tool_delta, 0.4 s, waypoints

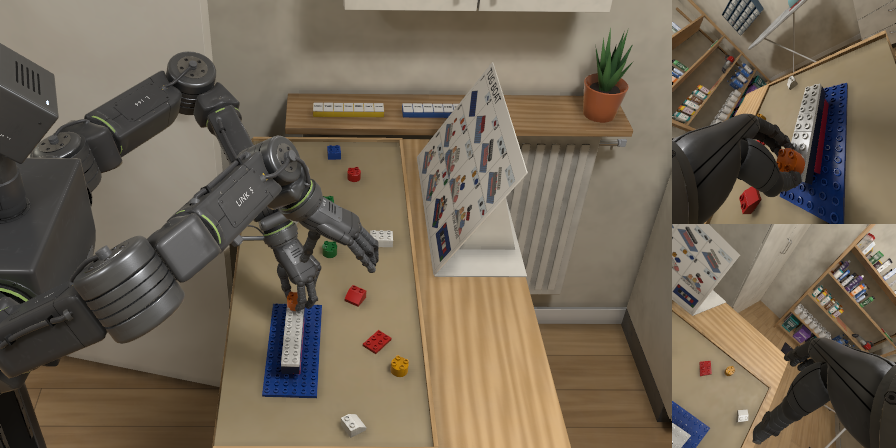R 13 841 943, 0 100 0, 100 0 -1, 81, tips 13 -10 103, 18 89 104, 3 90 105, -11 90 102, -24 88 86. L -59 1097 1111, 0 100 0, -69 0 73, 24, tips 13 -19 104, 21 -55 105, 5 -55 104, -8 -36 47, -18 -35 43. Base. Camera 1172, 1 64 77, 100 -1 0

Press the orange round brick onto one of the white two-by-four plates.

R500501500 L500500498500501500505t500503500i500497500m500497500r500500500l500500500 B500500500
